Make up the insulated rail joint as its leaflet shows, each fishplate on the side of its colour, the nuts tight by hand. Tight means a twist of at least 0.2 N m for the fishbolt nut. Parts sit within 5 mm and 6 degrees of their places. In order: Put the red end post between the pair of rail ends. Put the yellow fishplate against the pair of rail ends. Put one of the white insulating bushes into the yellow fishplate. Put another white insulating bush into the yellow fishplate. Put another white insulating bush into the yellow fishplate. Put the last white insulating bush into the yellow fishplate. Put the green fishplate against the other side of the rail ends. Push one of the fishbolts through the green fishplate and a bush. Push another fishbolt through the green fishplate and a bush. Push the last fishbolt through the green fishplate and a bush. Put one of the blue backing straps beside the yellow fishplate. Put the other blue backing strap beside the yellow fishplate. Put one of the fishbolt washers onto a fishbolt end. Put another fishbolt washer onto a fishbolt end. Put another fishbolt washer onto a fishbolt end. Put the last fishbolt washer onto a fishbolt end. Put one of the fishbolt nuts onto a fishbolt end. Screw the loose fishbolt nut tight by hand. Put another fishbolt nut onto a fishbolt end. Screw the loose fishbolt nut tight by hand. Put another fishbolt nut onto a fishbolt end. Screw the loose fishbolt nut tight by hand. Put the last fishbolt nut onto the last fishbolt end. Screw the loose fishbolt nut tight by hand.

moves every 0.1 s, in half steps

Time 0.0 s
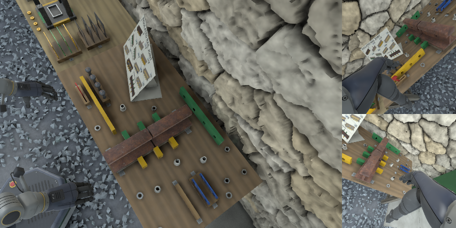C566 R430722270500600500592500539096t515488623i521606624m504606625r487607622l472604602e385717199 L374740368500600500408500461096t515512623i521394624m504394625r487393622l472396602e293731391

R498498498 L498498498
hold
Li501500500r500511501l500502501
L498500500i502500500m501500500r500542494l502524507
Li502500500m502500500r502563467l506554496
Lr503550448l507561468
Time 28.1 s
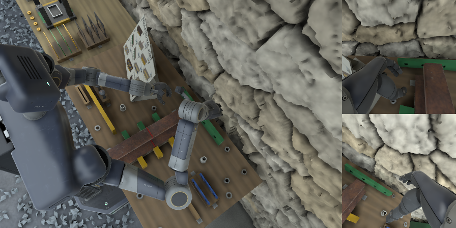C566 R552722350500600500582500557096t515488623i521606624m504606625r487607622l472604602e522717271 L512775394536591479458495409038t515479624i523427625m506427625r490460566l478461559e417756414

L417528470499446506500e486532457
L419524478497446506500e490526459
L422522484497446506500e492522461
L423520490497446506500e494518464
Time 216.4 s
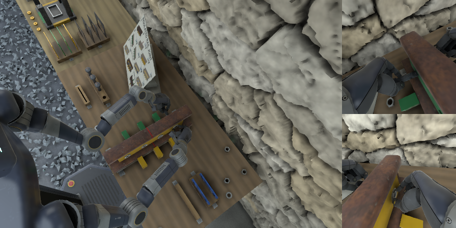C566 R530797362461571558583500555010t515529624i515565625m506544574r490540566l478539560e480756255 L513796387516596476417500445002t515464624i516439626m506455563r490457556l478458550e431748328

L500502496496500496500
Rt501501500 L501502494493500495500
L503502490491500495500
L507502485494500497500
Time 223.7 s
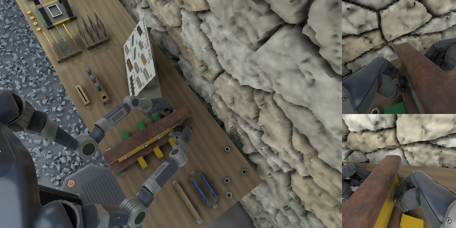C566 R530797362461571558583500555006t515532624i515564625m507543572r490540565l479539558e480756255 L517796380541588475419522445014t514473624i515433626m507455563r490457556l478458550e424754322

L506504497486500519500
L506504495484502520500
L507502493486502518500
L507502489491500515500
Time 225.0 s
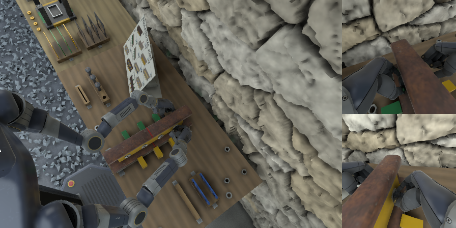C566 R530797362461571558583500555006t515532624i515564625m507543572r490540565l479539558e480756255 L519796378526590464417502445016t514474624i514432626m507455563r490457556l478458550e431748326

Lt500503500i500497500
Lt500506500i500494500m500501502r500501502l500501501
Lt501506500i501494500m500501506r500502504l500501503
Lt501504500i501497500m500501508r500501503l501502506
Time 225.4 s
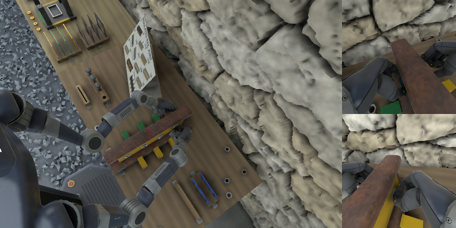C566 R530797362461571558583500555006t515532624i515564625m507543572r490540565l479539558e480756255 L519797378525590464417501445024t514480624i515426626m507456565r490458558l478459552e431748326

Lm500501507r500501506l501501504
Lm499500505
L494496505m499500503r500500504l500500502
L489496511r500500502
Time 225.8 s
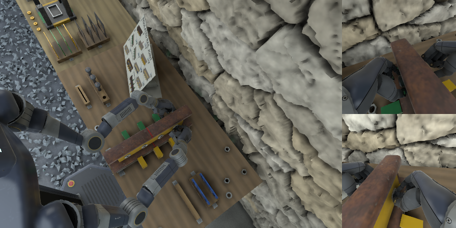C566 R530797362461571558583500555006t515532624i515564625m507543572r490540565l479539558e480756255 L519796378525590464417501445026t515482624i515425626m506457573r490459563l478460556e431748326

L484496518t500499500m500500501r500500502l500500502
L482498520e505496510
L486498518l501500501
Lr500501501l501500501
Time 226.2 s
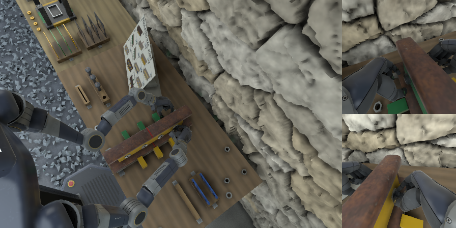C566 R530797362461571558583500555006t515532624i515564625m507543572r490540565l479539558e480756255 L516796382525590464417501444025t515481624i515425626m506457574r490459565l478460558e431748328

hold
Ll500501501
hold
hold
L487486511
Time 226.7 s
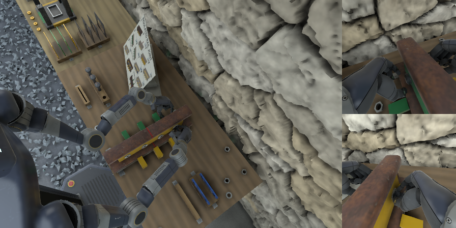C566 R530797362461571558583500555006t515532624i515564625m507543572r490540565l479539558e480756255 L516796382525590464417501445025t515481624i515425626m506457574r490460566l478461559e431748328

L478468518
L468446505
L462430482
L461422468e496498462
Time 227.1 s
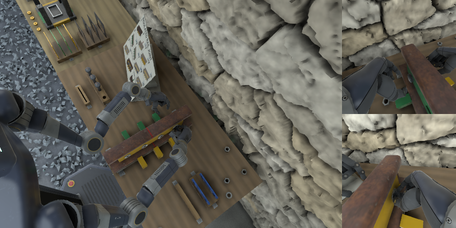C566 R530797362461571558583500555006t515532624i515564625m507543572r490540565l479539558e480756255 L509783382526590465417502444025t515481624i515425626m506457574r490460566l478461559e431748325

L460420464e498494464
Rt500498500 L460420464e499494468
L460422464e501492472
L462422464e504488476
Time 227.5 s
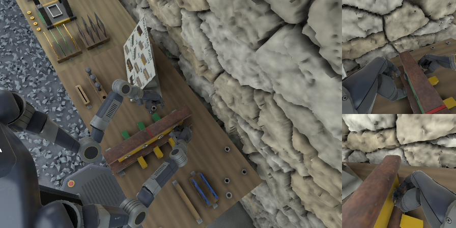C566 R530797362461571559583500555007t514531624i515564625m507544572r490540565l479539558e480756255 L501766374526590465417502444025t515481624i515425626m506457574r490460566l478461559e430747317

L462424466e506486479
L469438471
L478456478
Ri500499500 L487476489
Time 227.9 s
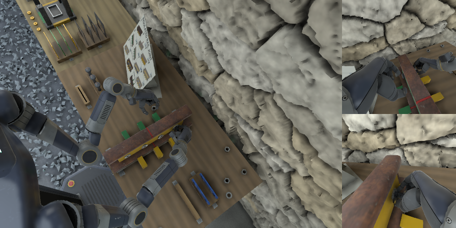C566 R530797362461571559583500555008t514530624i515564625m507544572r490540565l479539558e480756255 L496754369526590465417502444025t515481624i515425626m506457574r490460566l478461559e430745313

L494492499
hold
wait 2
L498498500
L498496500
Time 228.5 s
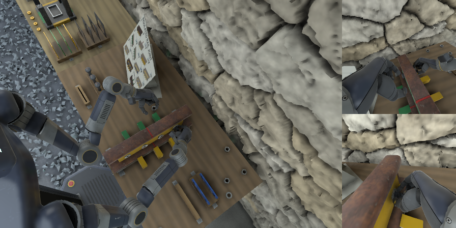C566 R530797362461571559583500555008t514530624i515564625m507544572r490540565l479539558e480756255 L495754369525590464417501445025t515481624i515425626m506457574r490460566l478461559e431745313

L500490502502500498500
L501484506502498498500
L501478508504498498500e503500514
L503474508504498496500e502504518
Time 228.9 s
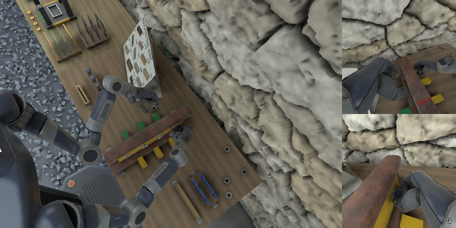C566 R530797362461571559583500555008t514530624i515564625m507544572r490540565l479539558e480756255 L496750370527590466417503444025t515481624i515425626m506457574r490460566l478461559e431744314

L505468510504498496500e506502520
L505462512506498495500e508498521
L505458512508498495500e506498523
L505454512508496495500e507500527
